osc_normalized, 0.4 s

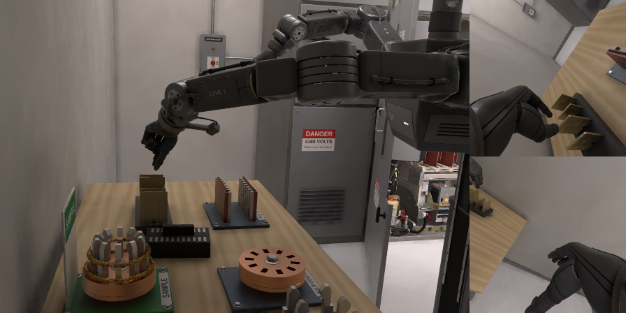R 467 -326 1130, 0 0 -100, 100 0 0, 81, tips 13 -10 103, 18 89 104, 3 90 105, -11 90 102, -24 88 86. L 677 102 978, 34 4 -94, -35 93 -8, 6, tips 13 -26 104, 13 -52 105, 6 -37 62, -8 -34 56, -18 -33 50. Base. Camera 451 1049 1220, 5 -97 -22, -100 -6 4

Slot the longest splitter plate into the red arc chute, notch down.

[0.000, 0.000, 0.000, 0.000, 0.000, 0.000, -1.00, 0.000, 0.000, 0.000, 0.000, 0.000, 0.000, 0.000, 0.000, 0.000, 0.000, 0.000, 0.000, 0.000, 0.000, 0.000, 0.004, -0.001, -0.015, -0.002, -0.006, 0.000, 0.85, 0.000, 0.000, 0.000, 0.000, 0.000, 0.000, 0.000, 0.000, 0.000, 0.000, 0.000, 0.000, 0.000, 0.000, 0.000, 0.000, 0.000, 0.000]
